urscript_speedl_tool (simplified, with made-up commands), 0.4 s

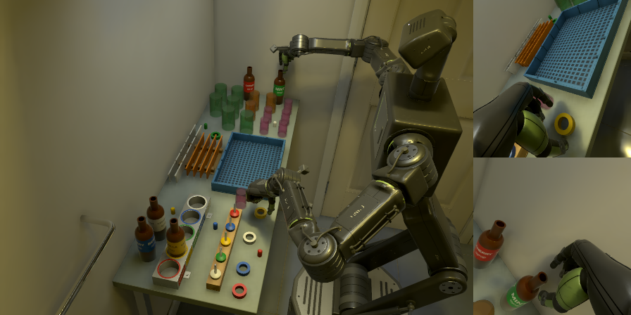R 226 829 1645, -3 98 21, -19 -21 96, 27, tips 15 18 124, 15 76 125, 6 44 75, -10 40 66, -22 39 60. L 103 971 921, 0 100 0, 65 0 -76, 41, tips 15 -8 124, 16 -85 125, 7 -44 74, -10 -40 66, -22 -39 59. Base. Camera 1021, 1 64 77, 100 -2 0

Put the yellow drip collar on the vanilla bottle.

right: speedl(in_tool([0.000, 0.000, 0.000, 0.00, 0.00, 0.00]), a=5)
right: rq_move(184)
right: set_thumb([0.000, 0.000, 0.000])
right: set_index([0.000, 0.000, 0.000])
right: set_middle([0.000, 0.000, 0.000])
right: set_ring([0.000, 0.000, 0.000])
right: set_little([0.000, 0.000, 0.000])
left: speedl(in_tool([0.000, 0.000, 0.005, -0.01, 0.00, 0.00]), a=5)
left: rq_move(145)
left: set_thumb([0.000, 0.000, 0.000])
left: set_index([0.000, 0.000, 0.000])
left: set_middle([0.000, 0.000, 0.000])
left: set_ring([0.000, 0.000, 0.000])
left: set_little([0.000, 0.000, 0.000])
set_base([0.000, 0.000, 0.000])
